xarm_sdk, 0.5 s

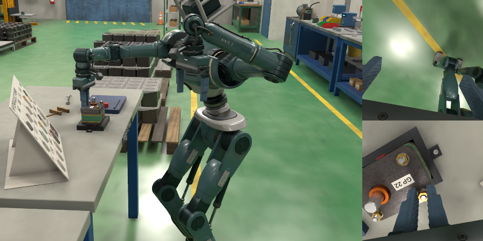R 523 -160 112, 0 1 -100, 71 71 1, 13. L 350 438 294, 0 1 -100, 12 -99 -1, 110. Base. Camera 971 1476 623, -46 -82 -33, -88 48 3
right.set_servo_cartesian([523.5, -160.3, 111.8, 179.7, -0.1, 135.1])
right.set_gripper_position(104)
left.set_servo_cartesian([350.3, 437.9, 293.8, -179.2, 0.2, 6.9])
left.set_gripper_position(850)
base.move(0.0, 0.0, 0.0)

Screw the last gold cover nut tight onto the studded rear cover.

right.set_servo_cartesian([528.3, -159.7, 110.6, 179.7, -0.2, 66.6])
right.set_gripper_position(0)
left.set_servo_cartesian([350.6, 437.7, 293.9, -179.2, 0.2, 6.9])
